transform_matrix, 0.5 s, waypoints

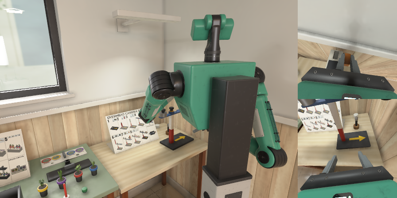R 358 -117 196, 66 39 -64, 51 -86 0, 69. L 582 -195 367, 32 -68 -66, -91 -42 0, 18. Base. Camera -729 503 766, 94 -22 -26, -24 -97 -3
right matrix: 0.555 0.505 0.661 0.358 0.321 -0.863 0.390 -0.117 0.767 -0.005 -0.641 0.196; gripper: 0.069
left matrix: 0.278 -0.907 0.315 0.582 -0.603 -0.421 -0.678 -0.195 0.747 -0.001 -0.664 0.367; gripper: 0.018
base: 0.000 0.000 0.000

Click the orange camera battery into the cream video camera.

right matrix: 0.555 0.505 0.661 0.359 0.321 -0.863 0.390 -0.116 0.767 -0.005 -0.641 0.196
left matrix: 0.266 -0.912 0.311 0.627 -0.603 -0.409 -0.685 -0.197 0.752 -0.005 -0.659 0.361; gripper: 0.000
base: 0.000 0.000 0.001
